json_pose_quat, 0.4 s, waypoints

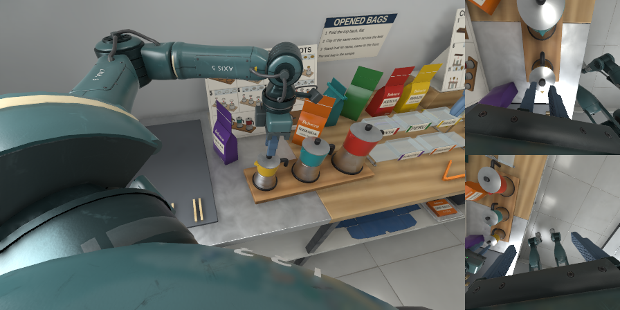R 478 -54 376, 0 0 -100, 0 -100 0, 110. L 419 253 167, 1 -1 -100, -71 -71 0, 24. Base. Head 45 47. Camera 86 56 536, 48 48 -73, 71 -71 0
{"right": {"position": [0.478, -0.054, 0.376], "rotation": [0.000, 1.000, 0.000, 0.000], "gripper": 0.110}, "left": {"position": [0.419, 0.253, 0.167], "rotation": [0.002, 0.924, -0.382, 0.008], "gripper": 0.024}, "base": [0.000, 0.000, 0.000], "head": [0.786, 0.819]}

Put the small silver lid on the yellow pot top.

{"left": {"position": [0.402, 0.252, 0.241], "rotation": [-0.002, 0.924, -0.382, 0.005], "gripper": 0.059}, "base": [0.000, 0.000, -0.001]}
